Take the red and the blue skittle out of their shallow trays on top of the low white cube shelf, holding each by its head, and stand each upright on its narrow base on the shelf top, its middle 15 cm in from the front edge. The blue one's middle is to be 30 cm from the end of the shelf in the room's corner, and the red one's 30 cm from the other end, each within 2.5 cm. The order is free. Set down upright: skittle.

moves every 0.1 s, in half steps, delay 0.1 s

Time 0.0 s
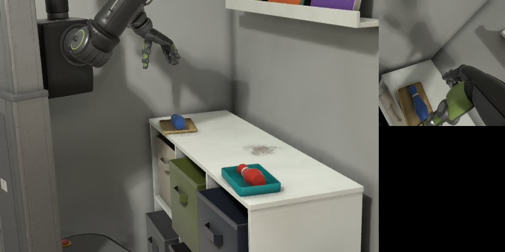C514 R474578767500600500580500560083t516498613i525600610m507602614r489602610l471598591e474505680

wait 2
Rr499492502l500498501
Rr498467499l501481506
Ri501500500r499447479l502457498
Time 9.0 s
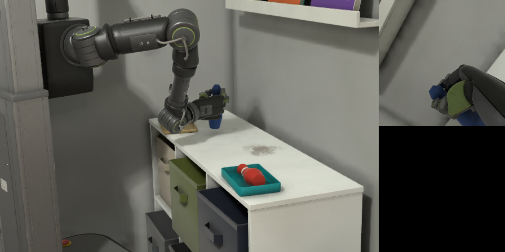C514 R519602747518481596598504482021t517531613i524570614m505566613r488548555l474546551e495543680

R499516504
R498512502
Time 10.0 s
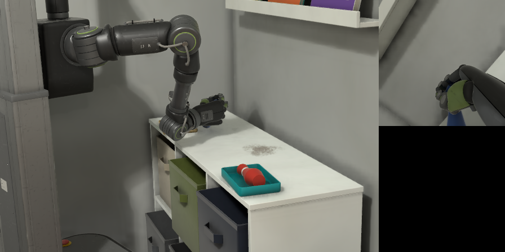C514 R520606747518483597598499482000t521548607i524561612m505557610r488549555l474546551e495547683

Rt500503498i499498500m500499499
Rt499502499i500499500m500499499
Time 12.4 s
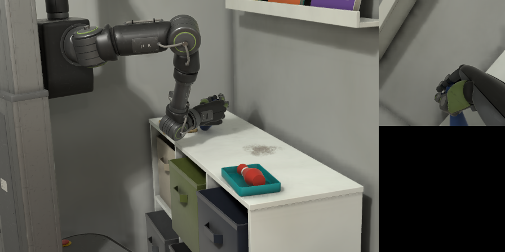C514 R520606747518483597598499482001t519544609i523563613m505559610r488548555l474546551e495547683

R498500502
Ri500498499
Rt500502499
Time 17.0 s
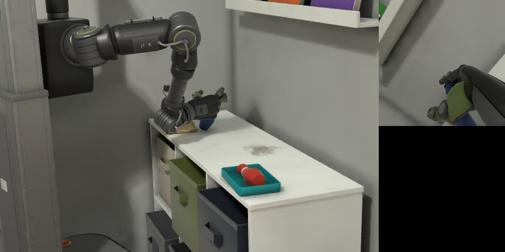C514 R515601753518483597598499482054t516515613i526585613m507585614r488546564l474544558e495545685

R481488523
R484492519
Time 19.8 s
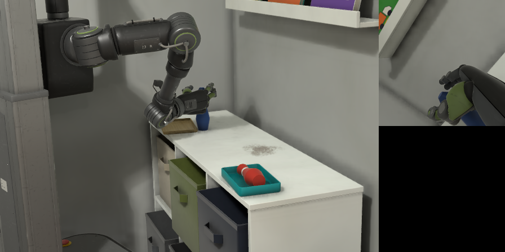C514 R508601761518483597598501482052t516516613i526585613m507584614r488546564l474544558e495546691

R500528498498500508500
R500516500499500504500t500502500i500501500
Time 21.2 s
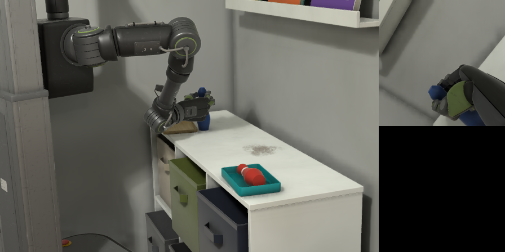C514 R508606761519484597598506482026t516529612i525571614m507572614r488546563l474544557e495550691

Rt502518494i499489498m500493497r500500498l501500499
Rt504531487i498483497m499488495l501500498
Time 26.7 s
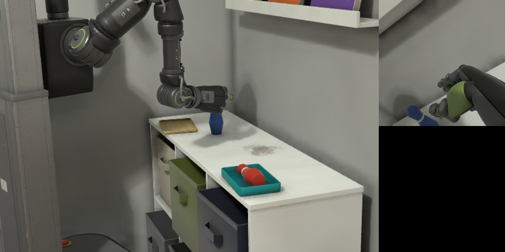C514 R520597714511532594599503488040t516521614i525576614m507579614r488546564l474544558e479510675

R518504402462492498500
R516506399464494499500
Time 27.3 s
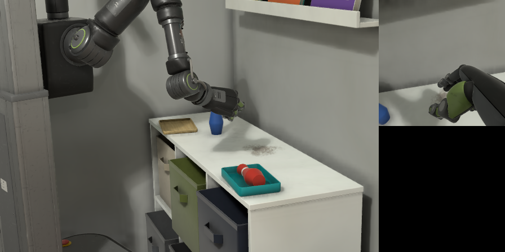C514 R525600683505566575600498495040t516521614i525576614m507580614r488547564l474544558e477508681

R514514401462494498500
R514516403464494499500
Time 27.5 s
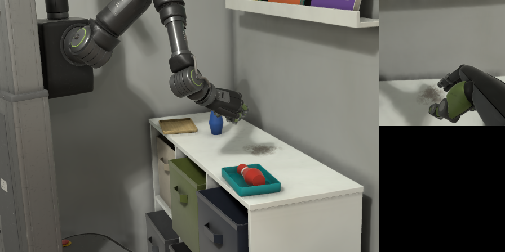C514 R526602674503573568600498498040t516521614i525576614m507580614r488547564l474544558e478509681

R514518409464494499500
R513520415462494498500
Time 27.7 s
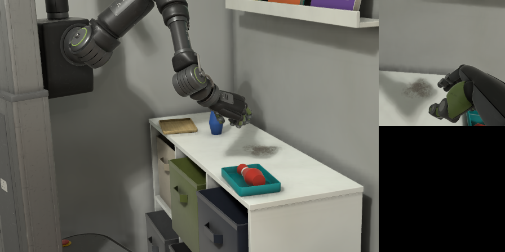C514 R528604662502583556600497501040t516521614i525576614m507580614r488547564l474544558e482513680

R512518421462494498500
R510518429461494500500
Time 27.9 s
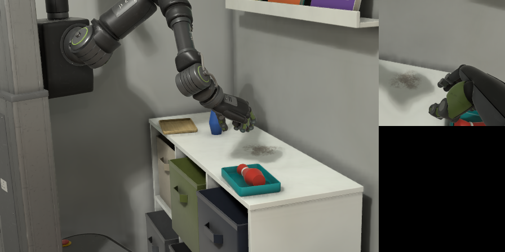C514 R529606655501588547600497503040t516521614i525576614m507580614r488547564l474544558e483514680

R510520439461494500500
R508522449462494498500
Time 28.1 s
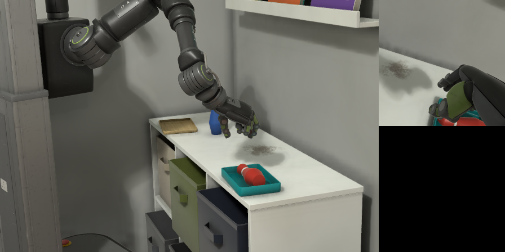C514 R530608647500594535600498506040t516521614i525576614m507580614r488547564l474544558e484516680

R506522458462494498500
R504520470462492498500
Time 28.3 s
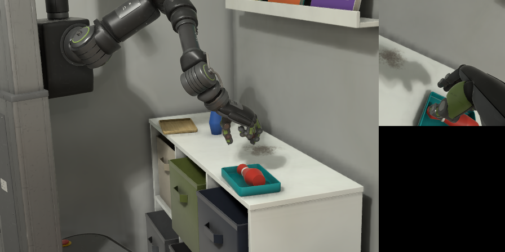C514 R531612641500598519600499509040t516521614i525576614m507580614r488547564l474544558e486519682

R503518484468494498500
R501514494476496499500
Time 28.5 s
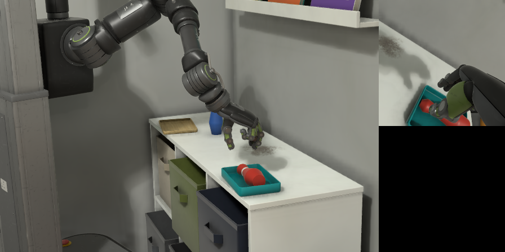C514 R531614638500600506599499512040t516521614i525576614m507580614r488547564l474544558e487520685

R500508500486498499500
R498502500
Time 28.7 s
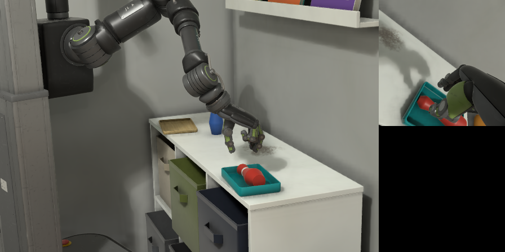C514 R532615638500600501599500513040t516521614i525576614m507580614r488547564l474544558e487521687

hold
R498498502500500500500
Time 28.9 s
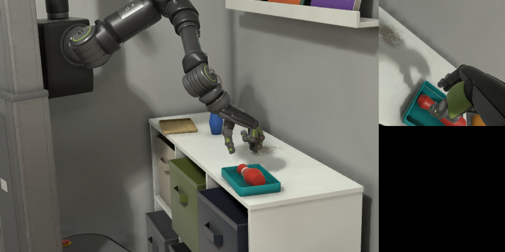C514 R531615638500600500599500513040t516521614i525576614m507580614r488547564l474544558e487521687

hold
R500514502
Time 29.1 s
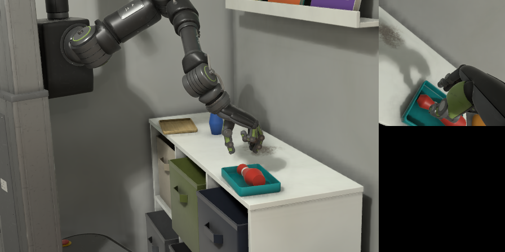C514 R531615638500600500599500513040t516521614i525576614m507580614r488547564l474544558e487521687

R500540500
R500556500
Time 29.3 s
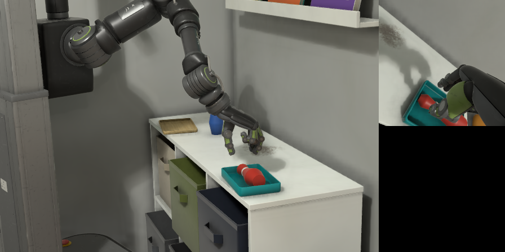C514 R532619638500600500599500513040t516521614i525576614m507580614r488547564l474544558e488523685

R500554500
R498542500
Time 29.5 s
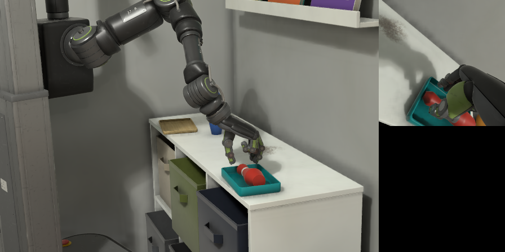C514 R532625638500600500599500513040t516521614i525576614m507580614r488547564l474544558e490526683

R498528502
R500516502t500503500i500501500m500497500
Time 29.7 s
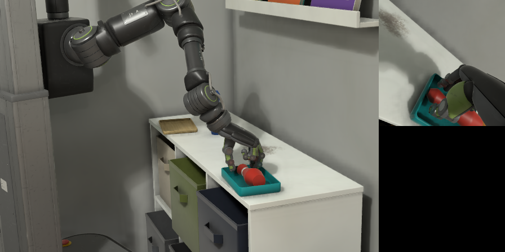C514 R532628638500600500599500513040t516521614i525576614m507580614r488547564l474544558e491528682

R500508502
Rt500502500
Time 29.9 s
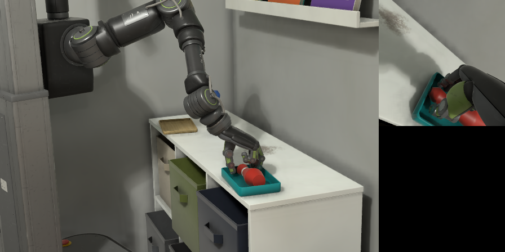C514 R532629638500600500599500513037t517523614i525575614m507578614r488547564l474544558e491529681

hold
Rt500503500i500496500m500498500
Rt500508500i500491499m500492500
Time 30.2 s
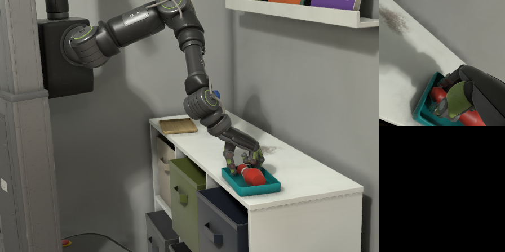C514 R532629638500600500599500513036t517523614i525575614m507577614r488547564l474544558e491529681

Rt500512500i500488499m500488500
Rt500512500m500488500
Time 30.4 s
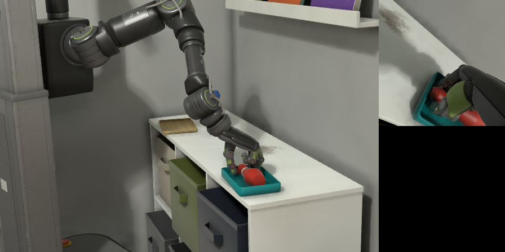C514 R532629638500600500599500513027t516527614i525569614m507572614r488547564l474544558e491529681

Rt501513496i499497500m500498499r500500499
Rt504527488i498491499m499494496r500500498l500500498
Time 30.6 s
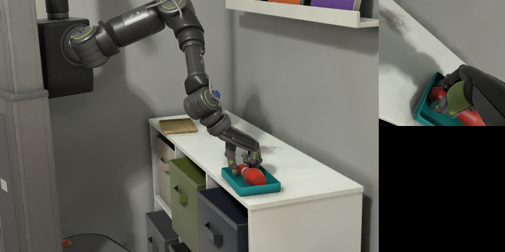C514 R532629638500600500599500513024t516527615i526568614m507568615r488547564l474544558e491529681

R498496500t505535482i498486497m499489494l501500498
R498480500i498483496m499486494r500500498l501500498
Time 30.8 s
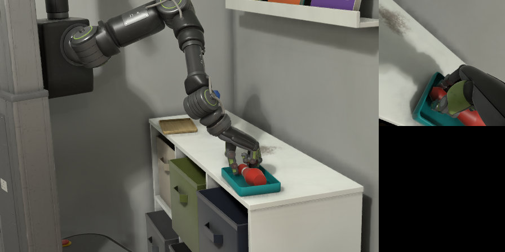C514 R532629638500600500599500513022t516531613i525570614m507570614r488547562l474544557e491529681

R500460502t506533483i498478494m499482492r500500498l501500498
R504450511510502502500m499481493r500500498
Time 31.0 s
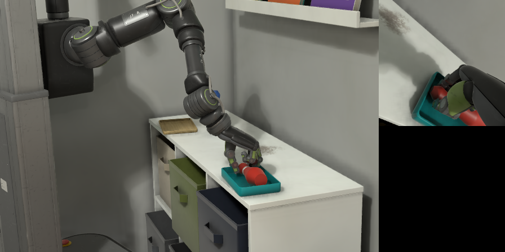C514 R531627638500600500599500513022t515532612i525570614m507570614r488547561l475544556e490526683

R507448516522504504500m499482493r500500498l500500498
R508452520531504508500
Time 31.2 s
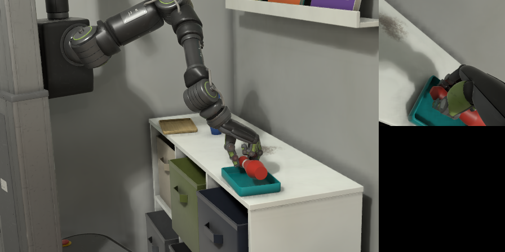C514 R532622639499600505599500512021t515532613i525569614m507569614r488547560l475544554e489524683

R508458522533504509500t507535483i498480495r500500498l500500498
R503472515522504504500
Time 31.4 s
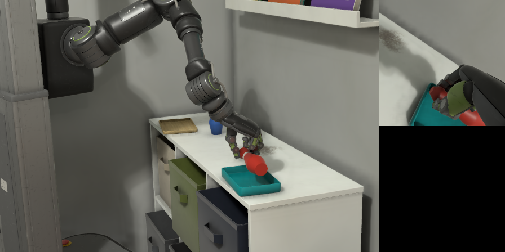C514 R533617641496599516599502511021t515531613i525569614m507569614r488547559l475544553e488522681

hold
R500496502502500500500r500500498l500501499
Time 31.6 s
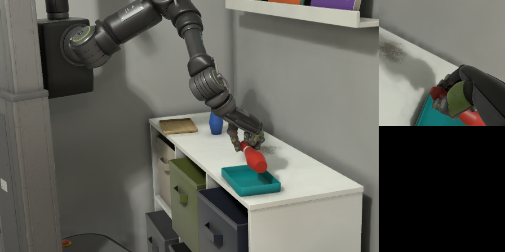C514 R533615643495597522600503509021t515531613i525569614m507569614r488547558l475544553e488522681

hold
hold
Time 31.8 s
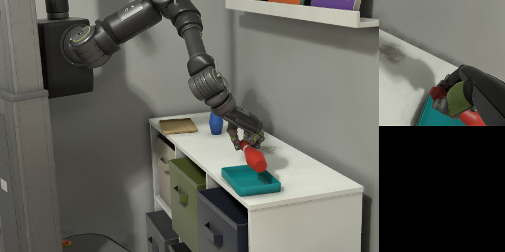C514 R533615643495597523600503509021t515531613i525569614m507569614r488547557l475544552e488522681

hold
R501492506508504502500
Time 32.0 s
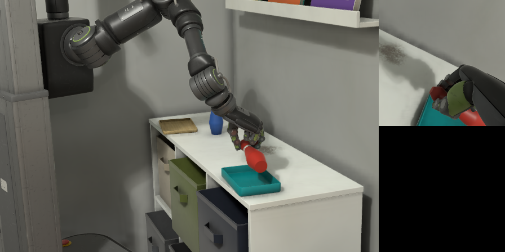C514 R533615643495597523600503510021t515531613i525569614m507569614r488547556l475545552e488522681

R504486513518508504500
R505476517527510506500
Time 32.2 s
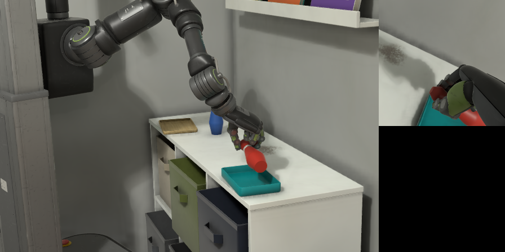C514 R534614644495596527600503508021t515531613i525569614m507569614r488547556l475545551e488521680

R506470522534512505500t508535483r500501499
R507466524536512505500
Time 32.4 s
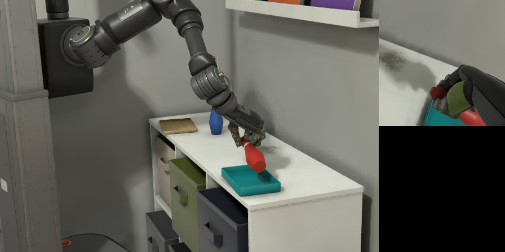C514 R534612645494594534600504505021t515531613i525569614m507569614r488547556l475545551e487521679

R507466524536512505500
R505468524536512503500
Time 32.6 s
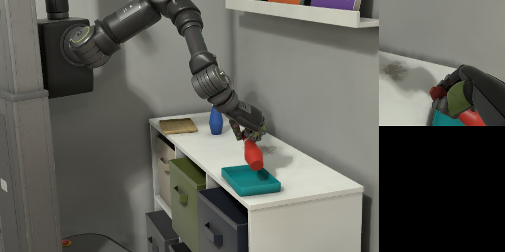C514 R535609648494588546600506502021t516531613i525569614m507569614r488547556l475545551e487520677

R505470524536514501500
R505472524536514501500
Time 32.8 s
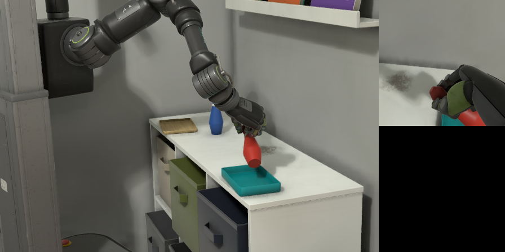C514 R536605651496580560600508497021t516531613i525569614m507568614r488548556l475545551e486519674

R507474524536512501500
R507476524536512501500
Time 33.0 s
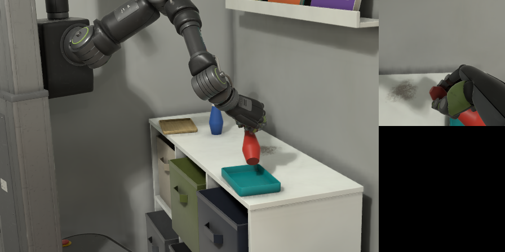C514 R537603653498573568599508494021t516531613i525569614m507568614r488548556l475545551e485519672

R505478524537512499500
R505480526537514499500
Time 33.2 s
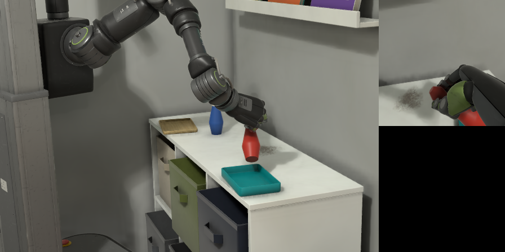C514 R538600656501564577599510491021t516531613i525569614m507568614r488548556l475545551e485519670

R505484526535514497500
R505490526535514497500
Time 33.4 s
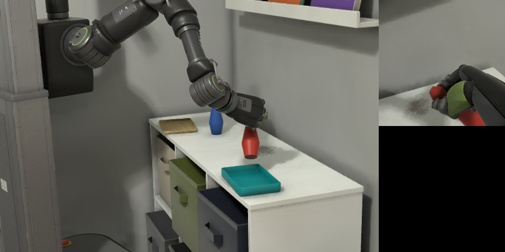C514 R539597659506550586598511487021t516531613i525569614m507568614r488548556l475545551e484519666

R505496526536512495500e494510460
R505504526536512495500
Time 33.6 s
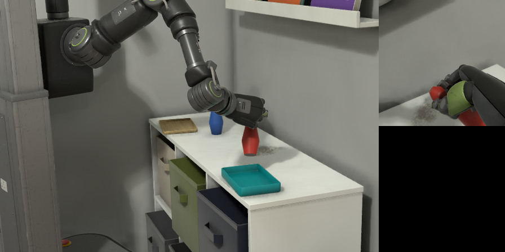C514 R539596662511539591598512484021t516531613i525569614m507568614r488548556l475545551e483519663

R507508526536512495500
R507512528536514495500
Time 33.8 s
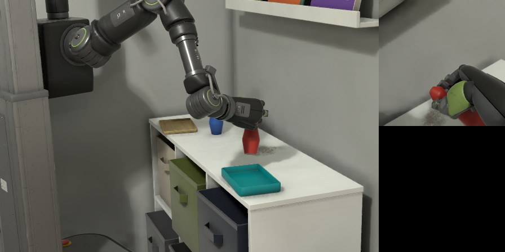C514 R540597664515526595597512481021t516531613i525569614m507568614r488548556l475545551e483522658

R505516527536514493500
R505516527536512491500
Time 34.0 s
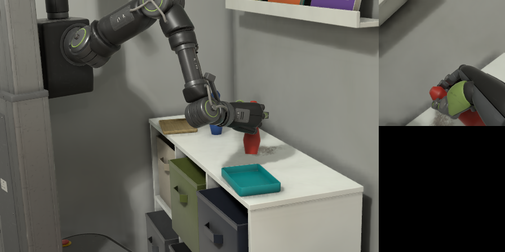C514 R541597667519517597597513479021t516531613i525569614m507568614r488548556l475545551e483523657

R505514526535512491500
R503512523528512493500
